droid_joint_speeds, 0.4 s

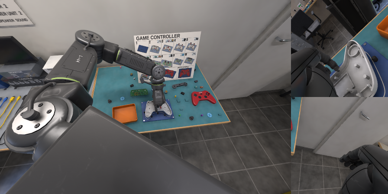R joints -61 68 89 125 88 -81 13, 350 -457 290, 0 0 -100, 100 0 0, 81, tips 13 -10 103, 18 89 104, 3 89 105, -11 90 102, -24 88 86. L joints 87 40 -113 106 121 -62 -95, 365 103 52, 1 -2 -100, 81 58 0, 41, tips 13 -3 104, 13 -75 105, 5 -38 53, -9 -36 47, -18 -35 43. Torso joints 765. Base. Head 29 59. Camera 113 31 570, 45 25 -85, 48 -88 0

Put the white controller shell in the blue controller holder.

[0.00, 0.00, 0.00, 0.00, 0.00, 0.00, 0.00, 0.00, 0.000, 0.000, 0.000, 0.000, 0.000, 0.000, 0.000, 0.000, 0.000, 0.000, 0.000, 0.000, 0.000, 0.000, 0.000, -0.06, 0.00, 0.00, -0.03, -0.03, 0.04, -0.05, 0.68, 0.000, 0.000, 0.000, 0.000, 0.000, 0.000, 0.000, 0.000, 0.000, 0.000, 0.000, 0.000, 0.000, 0.000, 0.000, 0.000, 0.000, 0.000, 0.000, 0.00, 0.00]
